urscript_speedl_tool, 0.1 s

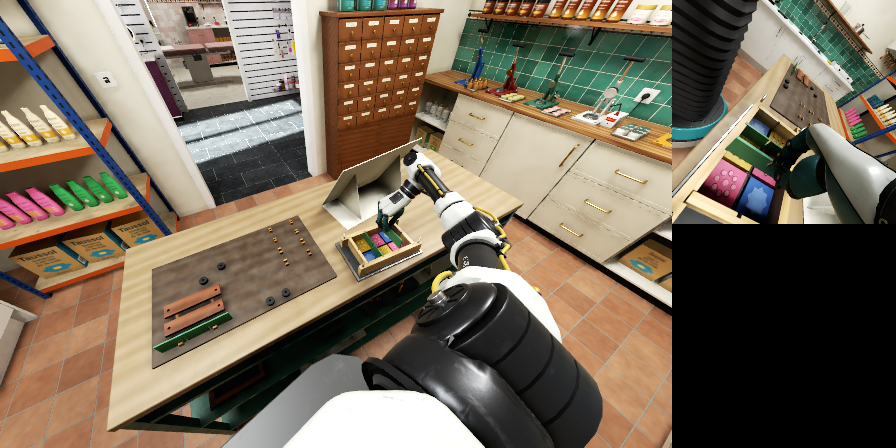R 182 592 557, -8 100 0, -91 -7 -41, 0, tips 15 38 124, 24 52 125, 6 54 125, -10 43 56, -22 41 51. Base. Head -40 46. Camera 693, 0 72 69, 100 0 0

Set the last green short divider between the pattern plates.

speedl(in_tool([0.000, -0.004, 0.027, 0.00, 0.00, 0.00]), a=5)
rq_move(255)
set_thumb([0.000, 0.000, 0.000])
set_index([0.000, 0.000, 0.000])
set_middle([0.000, 0.000, 0.000])
set_ring([0.000, 0.000, 0.000])
set_little([0.000, 0.000, 0.000])
set_base([0.000, 0.000, 0.00])
set_head([0.00, 0.00])
